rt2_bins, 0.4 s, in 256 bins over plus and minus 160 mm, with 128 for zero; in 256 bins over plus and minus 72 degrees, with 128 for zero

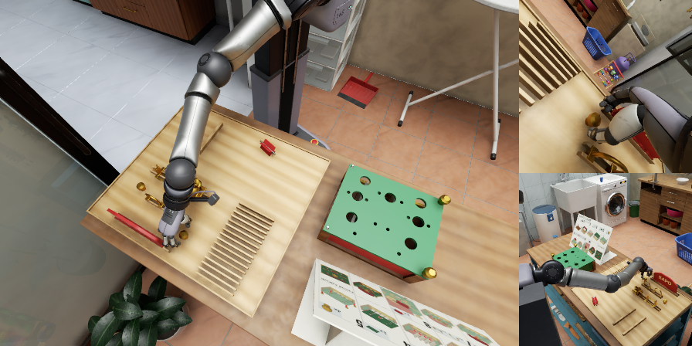R 201 -743 47, 1 1 -100, 26 -97 0, 40, tips 12 13 104, 20 65 105, 5 66 105, -8 34 55. Base. Camera 506 -721 748, -36 33 -88, 71 70 -3

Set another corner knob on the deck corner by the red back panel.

0 128 128 124 128 128 128 128 128 128 128 128 128 128 128 128 128 128 128 128 128 128 128
